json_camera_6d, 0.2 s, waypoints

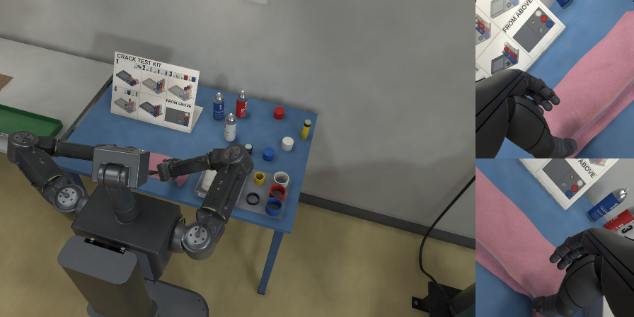R -266 63 1614, -4 55 83, 17 -82 55, 47, tips 13 10 105, 18 69 105, 3 69 106, -11 69 102, -23 71 92. L -441 19 1637, -3 56 83, -39 76 -52, 47, tips 12 -10 104, 17 -69 106, 3 -69 105, -10 -69 102, -23 -72 92. Base. Camera 1356, 6 -63 -78
{"right": {"position": [-0.266, 0.063, 1.614], "rotation": [-0.984, -0.164, 0.065, 0.173, -0.818, 0.548], "gripper": 0.047, "thumb": [0.013, 0.010, 0.105], "index": [0.018, 0.069, 0.105], "middle": [0.003, 0.069, 0.106], "ring": [-0.011, 0.069, 0.102], "little": [-0.023, 0.071, 0.092]}, "left": {"position": [-0.441, 0.019, 1.637], "rotation": [0.920, 0.339, -0.198, -0.391, 0.759, -0.520], "gripper": 0.047, "thumb": [0.012, -0.010, 0.104], "index": [0.017, -0.069, 0.106], "middle": [0.003, -0.069, 0.105], "ring": [-0.010, -0.069, 0.102], "little": [-0.023, -0.072, 0.092]}, "base": [0.000, 0.000, 0.000]}

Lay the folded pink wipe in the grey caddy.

{"right": {"position": [-0.272, 0.043, 1.608], "rotation": [-0.999, -0.018, -0.045, -0.010, -0.829, 0.559], "gripper": 0.048, "thumb": [0.013, 0.009, 0.105], "index": [0.018, 0.070, 0.105], "middle": [0.003, 0.070, 0.106], "ring": [-0.010, 0.070, 0.102], "little": [-0.023, 0.072, 0.092]}, "left": {"position": [-0.429, 0.009, 1.623], "rotation": [0.831, 0.468, -0.301, -0.557, 0.678, -0.480], "gripper": 0.048, "thumb": [0.013, -0.009, 0.104], "index": [0.017, -0.070, 0.106], "middle": [0.003, -0.070, 0.105], "ring": [-0.010, -0.070, 0.102], "little": [-0.023, -0.072, 0.092]}, "base": [0.000, 0.000, 0.000]}
